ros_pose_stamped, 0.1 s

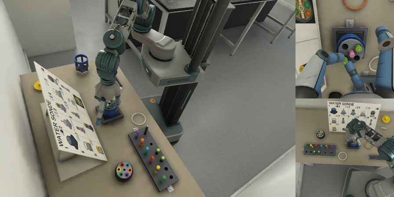R 423 261 105, 0 0 -100, -84 54 0, 7, tips 0 -14 157, 98 0 155, 0 13 157, -109 0 151. Camera 525 795 819, -32 -57 -76, -94 31 16
pose: {position: {x: 0.4235, y: 0.2608, z: 0.1046}, orientation: {x: 0.478, y: -0.879, z: 0.001, w: 0.001}}
gripper: {position: 0.0073}
thumb: {thumb_x: 0.0000, thumb_y: -0.0138, thumb_z: 0.1567}
index: {index_x: 0.0978, index_y: 0.0000, index_z: 0.1553}
middle: {middle_x: 0.0000, middle_y: 0.0126, middle_z: 0.1570}
ring: {ring_x: -0.1086, ring_y: 0.0000, ring_z: 0.1505}

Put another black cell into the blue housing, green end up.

pose: {position: {x: 0.4238, y: 0.2599, z: 0.1015}, orientation: {x: 0.478, y: -0.879, z: 0.001, w: 0.000}}
gripper: {position: 0.0000}
thumb: {thumb_x: 0.0000, thumb_y: 0.0035, thumb_z: 0.1472}
index: {index_x: 0.0974, index_y: 0.0000, index_z: 0.1555}
middle: {middle_x: 0.0000, middle_y: -0.0154, middle_z: 0.1377}
ring: {ring_x: -0.1089, ring_y: 0.0000, ring_z: 0.1503}
